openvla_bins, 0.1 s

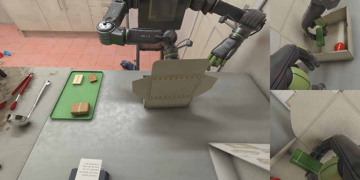R 201 -22 643, 4 77 64, 24 61 -75, 30, tips 15 24 124, 24 69 125, 7 69 125, -10 43 56, -22 42 51. L 372 -119 636, -2 66 75, 83 -41 38, 36, tips 15 -21 125, 24 -72 125, 6 -72 125, -10 -40 66, -21 -39 59. Base. Camera 588, 1 -63 -77

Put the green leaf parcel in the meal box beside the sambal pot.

128 130 130 128 128 128 41 128 128 128 128 128 128 128 128 128 128 128 128 128 128 128 128 128 128 128 128 128 94 128 128 128 128 128 128 128 128 128 128 128 128 128 128 128 128 128 128
